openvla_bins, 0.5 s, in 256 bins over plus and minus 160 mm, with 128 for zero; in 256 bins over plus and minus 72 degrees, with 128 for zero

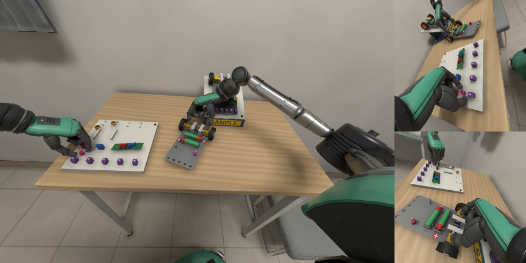R 5 -29 544, -19 89 42, -93 -30 21, 37, tips 16 11 124, 15 82 125, 6 43 75, -10 40 66, -21 39 59. L -367 62 439, -6 72 69, -84 34 -43, 12, tips 15 -28 124, 15 -66 126, 6 -43 74, -10 -40 66, -21 -39 60. Base. Head -24 34. Camera 1255, 7 -72 -69

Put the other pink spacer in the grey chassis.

128 128 128 128 128 128 88 128 128 128 128 128 128 128 128 128 128 128 128 128 128 128 128 128 128 128 128 128 1 128 124 128 129 136 128 128 128 128 128 128 128 128 128 128 128 128 128 128 128
